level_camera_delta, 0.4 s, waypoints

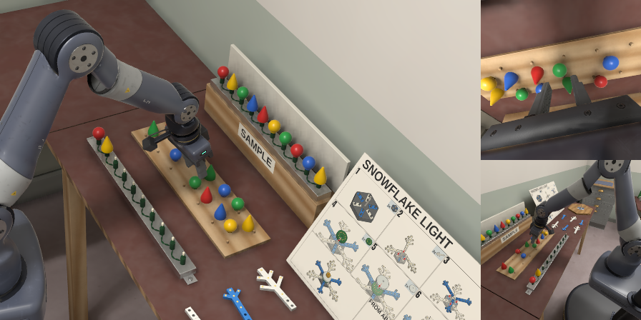R 36 1238 1360, 23 95 19, -63 0 78, 37. Camera 2113, 7 66 75, 99 -11 0

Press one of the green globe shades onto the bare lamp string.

R500536500
